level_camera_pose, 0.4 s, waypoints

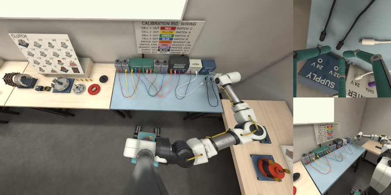R 613 854 538, 2 85 53, -100 0 4, 23, tips 0 -36 199, 8 4 200, -8 4 200. Base. Camera 915, -1 93 36, 100 1 0
R653714384502585553400500504023t500500500i500500500m500500500 B500500500

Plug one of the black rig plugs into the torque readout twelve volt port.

R653722389497585553400500495023t500500501m500500499
